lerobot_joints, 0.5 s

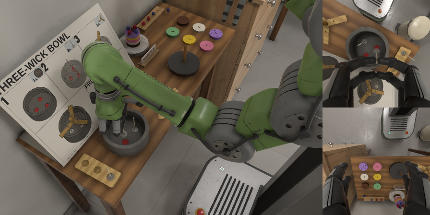R joints 27 -40 62 95 108 161 -8, 328 -321 217, 0 0 -100, 0 100 0, 126, tips 18 -74 147, 18 74 147, -18 74 147, -18 -74 147. L joints 4 -3 20 90 129 136 58, 457 227 118, 1 0 -100, -40 92 0, 1, tips 18 9 131, 18 -8 131, -18 -7 130, -18 7 130. Torso joints 845. Base. Camera 146 521 793, 28 -50 -82, -86 -51 1
{"right_j1.pos": 26.7, "right_j2.pos": -40.1, "right_j3.pos": 62.2, "right_j4.pos": 95.2, "right_j5.pos": 108.2, "right_j6.pos": 161.3, "right_j7.pos": -8.5, "right_grip.pos": 100, "right_thumb_x.pos": 18.4, "right_thumb_y.pos": -73.8, "right_thumb_z.pos": 146.7, "right_index_x.pos": 18.4, "right_index_y.pos": 73.6, "right_index_z.pos": 146.7, "right_middle_x.pos": -18.4, "right_middle_y.pos": 73.6, "right_middle_z.pos": 146.7, "right_ring_x.pos": -18.4, "right_ring_y.pos": -73.6, "right_ring_z.pos": 146.7, "left_j1.pos": 4.5, "left_j2.pos": -3.3, "left_j3.pos": 20.2, "left_j4.pos": 90.4, "left_j5.pos": 128.8, "left_j6.pos": 136.2, "left_j7.pos": 57.8, "left_grip.pos": 1, "left_thumb_x.pos": 18.4, "left_thumb_y.pos": 9.1, "left_thumb_z.pos": 130.6, "left_index_x.pos": 18.4, "left_index_y.pos": -7.6, "left_index_z.pos": 130.8, "left_middle_x.pos": -18.4, "left_middle_y.pos": -7.3, "left_middle_z.pos": 130.3, "left_ring_x.pos": -18.4, "left_ring_y.pos": 7.4, "left_ring_z.pos": 130.3, "t1.pos": 845.3, "forward.pos": 0.0, "left.pos": 0.0, "turn_left.pos": 0.0}

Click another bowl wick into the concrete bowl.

{"right_j1.pos": 26.7, "right_j2.pos": -40.1, "right_j3.pos": 62.2, "right_j4.pos": 95.3, "right_j5.pos": 108.2, "right_j6.pos": 161.3, "right_j7.pos": -8.5, "right_grip.pos": 100, "right_thumb_x.pos": 18.4, "right_thumb_y.pos": -73.8, "right_thumb_z.pos": 146.7, "right_index_x.pos": 18.4, "right_index_y.pos": 73.6, "right_index_z.pos": 146.7, "right_middle_x.pos": -18.4, "right_middle_y.pos": 73.6, "right_middle_z.pos": 146.7, "right_ring_x.pos": -18.4, "right_ring_y.pos": -73.6, "right_ring_z.pos": 146.7, "left_j1.pos": 4.6, "left_j2.pos": -1.4, "left_j3.pos": 14.4, "left_j4.pos": 87.8, "left_j5.pos": 136.1, "left_j6.pos": 125.1, "left_j7.pos": 65.0, "left_grip.pos": 0, "left_thumb_x.pos": 18.4, "left_thumb_y.pos": 9.0, "left_thumb_z.pos": 130.2, "left_index_x.pos": 18.4, "left_index_y.pos": -7.1, "left_index_z.pos": 130.0, "left_middle_x.pos": -18.4, "left_middle_y.pos": -6.6, "left_middle_z.pos": 129.8, "left_ring_x.pos": -18.4, "left_ring_y.pos": 6.6, "left_ring_z.pos": 129.8, "t1.pos": 845.4, "forward.pos": -0.1, "left.pos": 0.0, "turn_left.pos": 0.0}
